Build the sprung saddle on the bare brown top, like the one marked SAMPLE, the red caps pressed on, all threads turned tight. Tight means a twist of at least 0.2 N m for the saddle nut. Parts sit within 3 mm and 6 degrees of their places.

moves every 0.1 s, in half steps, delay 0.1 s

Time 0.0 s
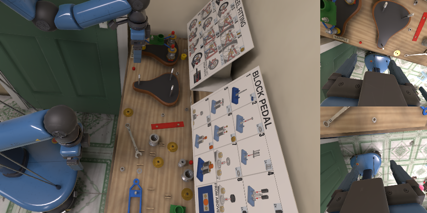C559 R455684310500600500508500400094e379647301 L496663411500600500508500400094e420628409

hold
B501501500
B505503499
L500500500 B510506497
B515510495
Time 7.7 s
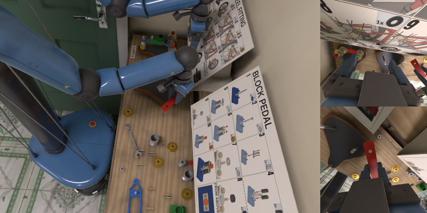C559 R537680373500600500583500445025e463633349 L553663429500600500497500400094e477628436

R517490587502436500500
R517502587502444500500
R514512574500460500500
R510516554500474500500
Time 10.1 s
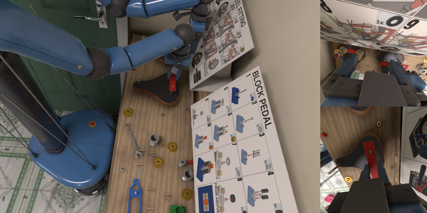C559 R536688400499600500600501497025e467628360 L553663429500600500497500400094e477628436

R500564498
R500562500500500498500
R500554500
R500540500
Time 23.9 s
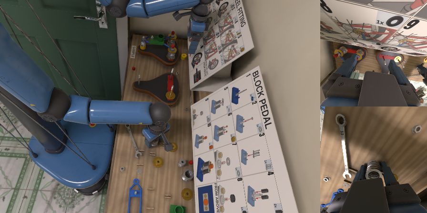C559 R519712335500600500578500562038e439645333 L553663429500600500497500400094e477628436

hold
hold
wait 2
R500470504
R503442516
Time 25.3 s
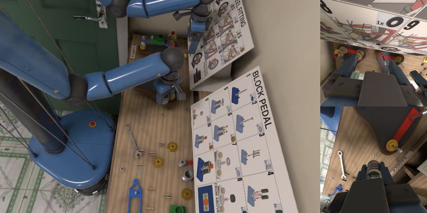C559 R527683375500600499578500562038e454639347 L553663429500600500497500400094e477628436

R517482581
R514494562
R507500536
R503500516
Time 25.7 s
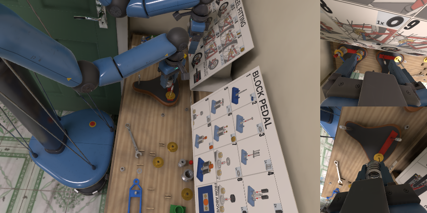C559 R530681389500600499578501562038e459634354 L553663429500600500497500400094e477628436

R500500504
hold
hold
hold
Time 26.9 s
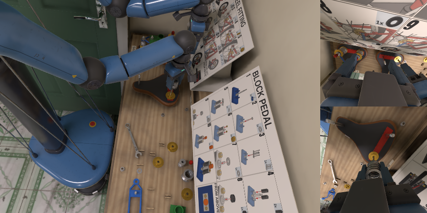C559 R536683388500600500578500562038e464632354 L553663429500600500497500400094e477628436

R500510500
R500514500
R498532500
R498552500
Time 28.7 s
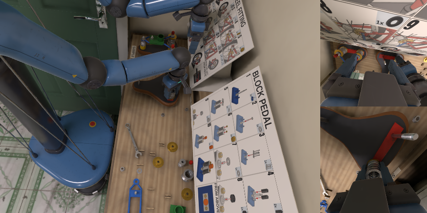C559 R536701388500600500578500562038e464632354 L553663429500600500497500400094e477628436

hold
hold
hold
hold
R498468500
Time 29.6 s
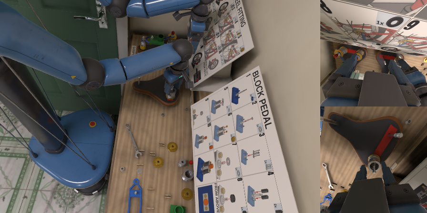C559 R536686386500600500579500561045e462633353 L553663429500600500497500400094e477628436

R482502391500530502489
R480528371500540502500
R478530369500548500500
R476530371500552500500
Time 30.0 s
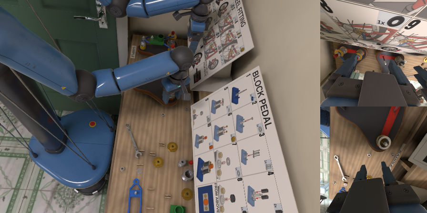C559 R532685363500600500592500540045e454639341 L553663429500600500497500400094e477628436

R478530373498552500500
R478530375498552500500
R478530377498548500500
R480528381498540500500
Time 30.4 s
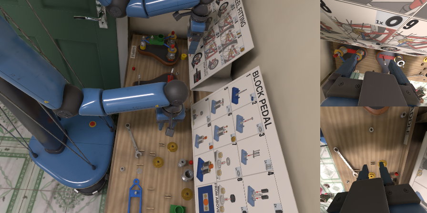C559 R527692335500600501600500502034e447643332 L553663429500600500497500400094e477628436

R482528391500532500500
R487536422500520500500
R493542458498510500500
R495530484498504500500
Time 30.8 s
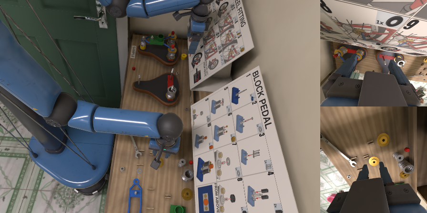C559 R524699315500600501598500481034e445643328 L553663429500600500497500400094e477628436

R498514496
hold
hold
hold
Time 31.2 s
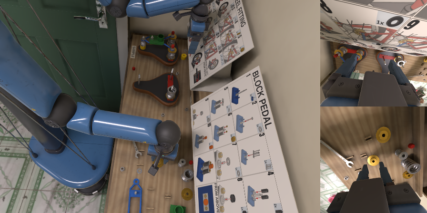C559 R524702314500600500598500480034e445643328 L553663429500600500497500400094e477628436

R500500500
hold
hold
R500524502
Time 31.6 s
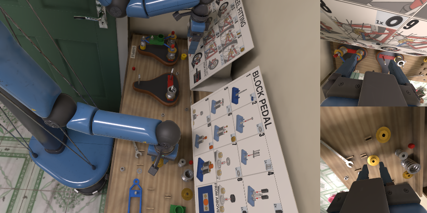C559 R524702314500600500598500480034e445643328 L553663429500600500497500400094e477628436

R500546502
R500546500
R500534500
R498518500
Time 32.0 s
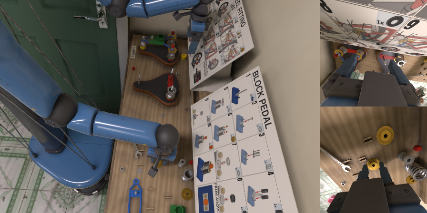C559 R524711314500600500598500480034e446643328 L553663429500600500497500400094e477628436

R500506500
hold
R500498500500500500481
hold
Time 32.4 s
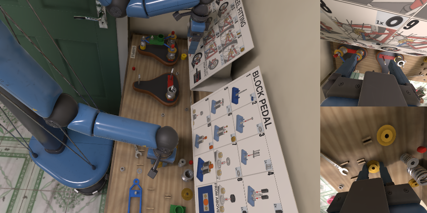C559 R524712314500600500598500480034e446643328 L553663429500600500497500400094e477628436

hold
hold
hold
R498500500
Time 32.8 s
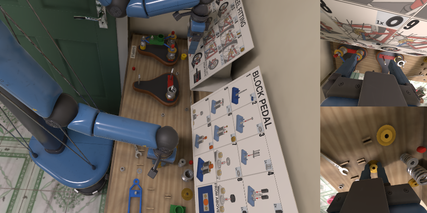C559 R524712314500600500598500480022e446643328 L553663429500600500497500400094e477628436

R498500500500500500492
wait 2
R498470506506500500500 L481504473486506498462
R497440520516500501500 L460510445470510499500
R494430554540500503500 L444514428450514506500
R491432586562500502500 L437510420434516512500
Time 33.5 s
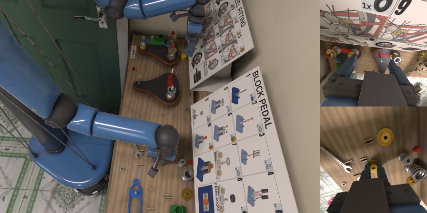C559 R523704317500600510598502480022e445643327 L547665421500599485492485402094e471632437

R491436594574500502500 L441506422426514516500
R493440588578500503500 L448504426425508518500
R497442582578500501500 L452502430425502518500
R497442578578502499500 L454498433425494518500
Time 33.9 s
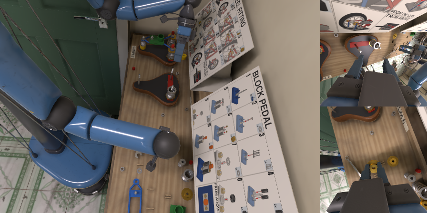C559 R521691337498580559598514484022e446643324 L535666404486576437489435425056e464637441

R494440576578502497500 L454496433425488518500
R492436574578502495500 L452496436427482518500
R492434574574504494500 L452496436431478520500
R492434572566504494500 L454498435439478520500
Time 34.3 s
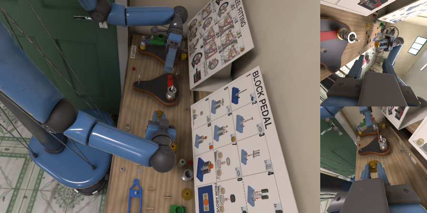C559 R520678353500535594598519493022e445643324 L525666389487530405505405469056e451642442

R494442564552504496500 L466500439456484515500
R496456552536504497500 L480500445474488509500
R497472532520502497500 L493500462488494504500
R499488516508500500500 L497500482496498502500
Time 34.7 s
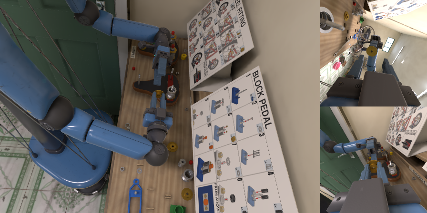C559 R519667366503502600598517497022e442644326 L519666377497501400517401499056e444645439

hold
hold
R500498500
hold
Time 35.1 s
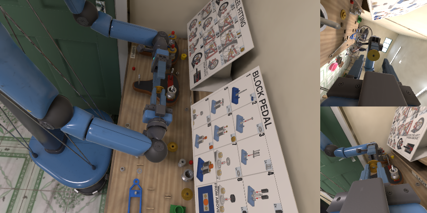C559 R519666367503500600598517497022e442644327 L519666375497500400517401499056e444645439

hold
hold
L499498482
L499498464
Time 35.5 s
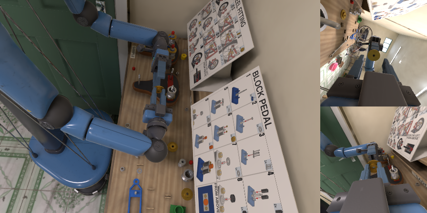C559 R519666367503500600598517497022e442644327 L519666374497500400517401499056e444645439

L499498460
L499500464
L499500478
hold
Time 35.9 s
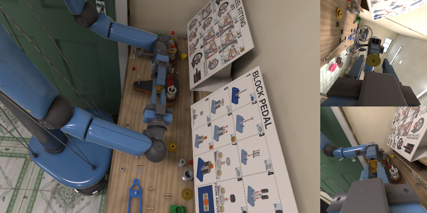C559 R519666367503500600598517497022e442644327 L519666367497500400517401499056e444644437

L500500500498500500500
L498500500498500500478
hold
hold
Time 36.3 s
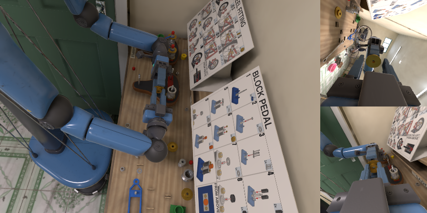C559 R519666367503500600598517497022e442644327 L519666367497499400517401500056e444644437

hold
hold
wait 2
L500498500500500500493
L500498500500500500504
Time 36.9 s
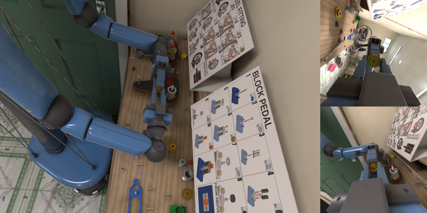C559 R519666367503500600598517497022e442644327 L519666367497499400517401500040e444644437

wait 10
R498500500500500500511
hold
hold
hold
hold
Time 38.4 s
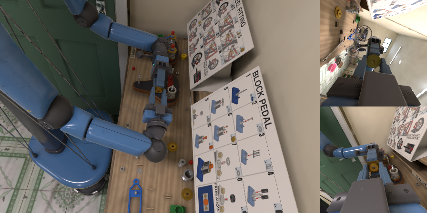C559 R519666367503500600598518497033e442644327 L519665367497499400517401500040e444644437

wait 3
R501502468494500506500 L499502520508504504500
R504510438486498514500 L497504536520510507500
R512526438467498531500 L499510534539518515500
R522544451450500548500 L501520524555524522500
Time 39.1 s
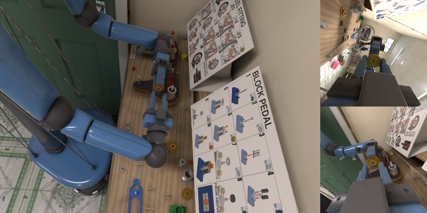C559 R519667359502508600597525496033e445643324 L518666371491510401521403489040e446644438

R527550459442506552500 L503524520567520524500
R525548463438514550500 L505524518571512524500
R523544465435520546500 L506524514573502520500
R521540465435526540500 L506524514574494514500
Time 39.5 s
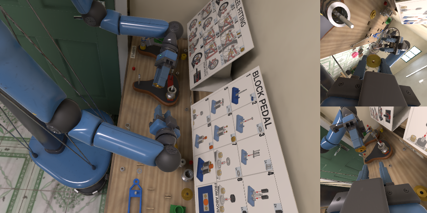C559 R525678350497550586580553472033e451641323 L519672376474552419533426442040e455640435

R523540463435532534500 L508522514572486508500
R525540461433538528500 L511520516570478504500
R527540459435544520500 L515520516570470500500
R529540457436548512500 L517518515566464494500
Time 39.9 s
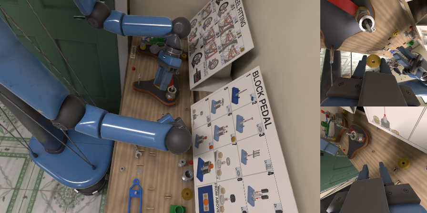C559 R530687342499585552554545429033e452640327 L521677379479586455546468417040e459638428

R528540453440548506500 L516516513558462488500
R531538455446546500500 L514512514550464484500
R525544465458536495500 L514510512538470485500
R515546477472524493500 L512510508526476487500
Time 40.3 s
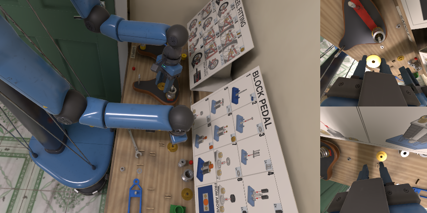C559 R537696332507599512522510403033e453640331 L524680382494599490567496426040e458638422

R508534490486512494500 L508506504514484492500
R502518498 L502504504506494496500
R500506500500502500500 L500502502
L498500500502500500500
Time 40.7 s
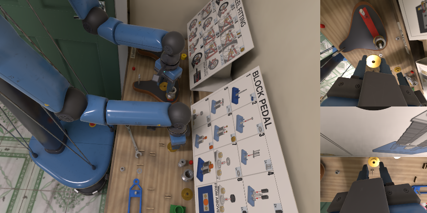C559 R538702330511599502515500401033e452641332 L526682383500600499574499433040e457638421

R500500500500500500500
hold
hold
hold
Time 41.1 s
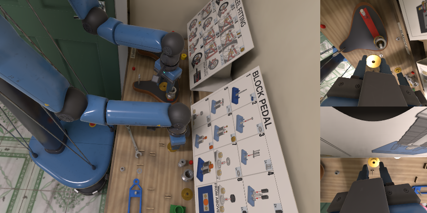C559 R538702330510599502514500401033e452641332 L526681383500600500574500433040e457638420

R500522500 L518500509
R502546502 L537500519
R502548502 L543500521
R504534500500500500481 L539500519
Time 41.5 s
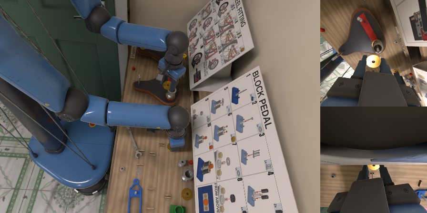C559 R539710331510599502514500401033e454640332 L532682386500600500574500433040e461635420

R500518500 L524504513
L510504506
L500506502
R498498500 L498508500
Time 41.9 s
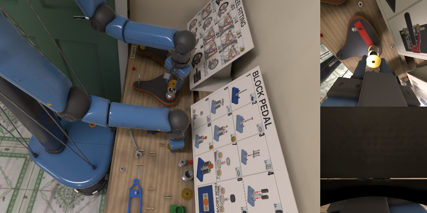C559 R539712331510599502514500401024e454640332 L536683387500600500574500433040e464634421

L498510500
L500510500
L500506500
hold
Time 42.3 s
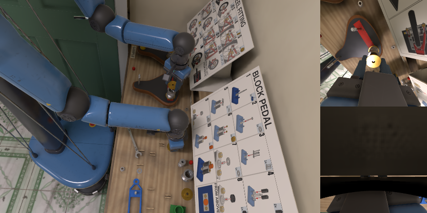C559 R539712331510599502514500401024e454640332 L536685387500600500574500433040e463635421

hold
hold
hold
L500516500
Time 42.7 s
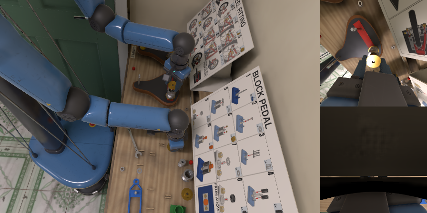C559 R539712330510599502514500401024e454640332 L535685387500600500574500433040e463635421

L500534500
L498536500
L500526500
L500512500
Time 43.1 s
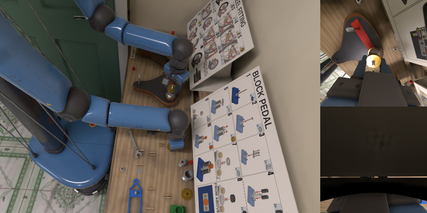C559 R539712330510599502514500401024e454640332 L536692387500600500574500433040e463635421

hold
hold
L498498500498500500511
hold
L500500500
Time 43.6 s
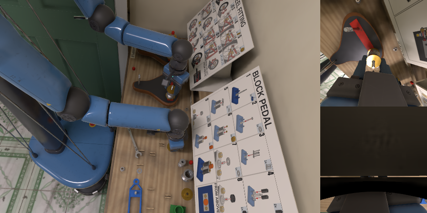C559 R539712330510599502514500401024e454640332 L535692387500600499574499433041e463635421

hold
hold
hold
R498468502 L500468500
R496436514 L496440506
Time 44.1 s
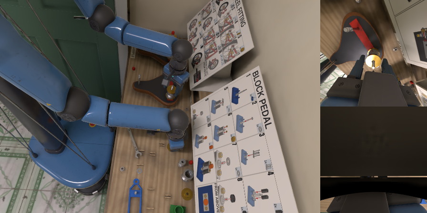C559 R539711331510599502514500401024e453640332 L535692387500600499574500433051e463635421

R498426554 L473444537500506498500
R501430596 L444466570500512498500
R504432618 L429486594500518498500
R504436624 L423502605500522496500
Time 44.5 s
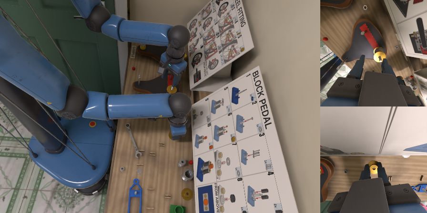C559 R539696345510599502514500401024e454640337 L528681397502600499570498428051e452641428

R502440624 L421510607502526496500
R504440622 L421514603502526496500
R504444620 L427518596502522496500
R504454622 L433522588504518498500
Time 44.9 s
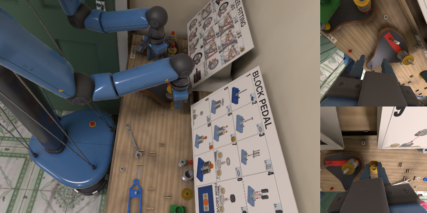C559 R540683372510599501514500401024e459636348 L511683420505600498555496417051e431647438

R504474622 L444522572504514498500
R504494616 L460520553502508498500
R503510594 L477514531
R502516568 L490506512
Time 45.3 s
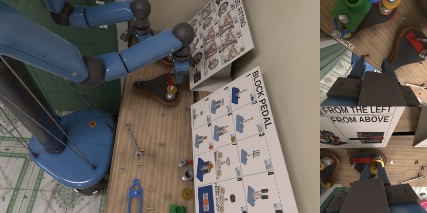C559 R540678398510599501514500401024e465629360 L501688434507600499548496412051e419648441

R503514536 L496502502
R502506514
R500502502
L500498500500502500500
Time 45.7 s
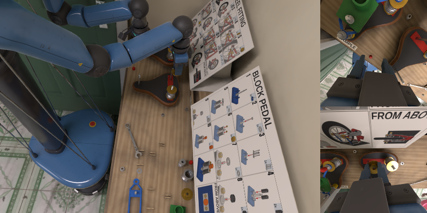C559 R541681405510599502514500401024e466627363 L500688434507600499548496412051e418648441

hold
hold
hold
hold
